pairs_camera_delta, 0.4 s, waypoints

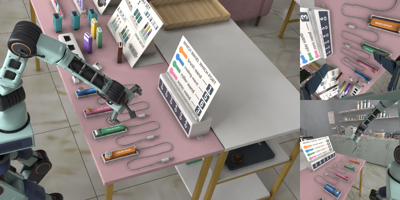R -91 31 1780, 14 22 96, -60 79 -9, 138. Base. Camera 1465, 11 -71 -69

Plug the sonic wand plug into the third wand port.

position x=+27 y=-32 z=+80 rotation rx=-18.9 ry=-12.3 rz=-34.0 | base forward=+0 left=+0 turn_left=+0.0
